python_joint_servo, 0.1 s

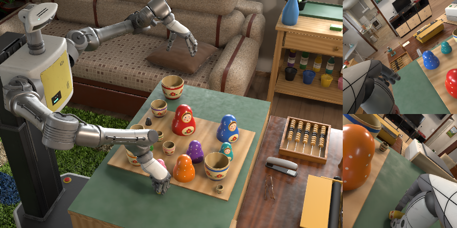R joints 93 58 -105 95 -121 60 -91, 673 -258 29, -3 -8 -100, 95 -32 0, 7, tips 16 32 134, 17 63 136, 7 48 68, -11 47 61. L joints 53 72 -16 126 73 -101 54, 582 342 315, 0 0 -100, -100 0 0, 104, tips 9 10 133, 25 -112 135, 6 -113 135, -11 -113 131. Torso joints 692. Base. Camera 1060 -1347 1297, -23 76 -61, 96 29 -1
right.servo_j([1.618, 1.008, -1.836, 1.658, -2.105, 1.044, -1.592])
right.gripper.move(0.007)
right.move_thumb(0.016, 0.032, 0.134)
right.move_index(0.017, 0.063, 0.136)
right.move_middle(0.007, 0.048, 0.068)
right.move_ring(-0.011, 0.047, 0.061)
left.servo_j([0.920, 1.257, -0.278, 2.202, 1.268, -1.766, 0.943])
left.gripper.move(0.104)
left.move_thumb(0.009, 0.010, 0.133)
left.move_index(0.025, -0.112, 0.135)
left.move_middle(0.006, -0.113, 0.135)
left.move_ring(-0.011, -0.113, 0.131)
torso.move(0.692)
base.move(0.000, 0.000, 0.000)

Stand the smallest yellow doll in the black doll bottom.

right.servo_j([1.653, 0.922, -1.874, 1.613, -2.087, 1.162, -1.659])
right.gripper.move(0.000)
right.move_thumb(0.017, 0.042, 0.132)
right.move_index(0.018, 0.055, 0.134)
right.move_middle(0.007, 0.048, 0.069)
right.move_ring(-0.011, 0.046, 0.061)
left.servo_j([0.919, 1.257, -0.277, 2.202, 1.269, -1.765, 0.943])
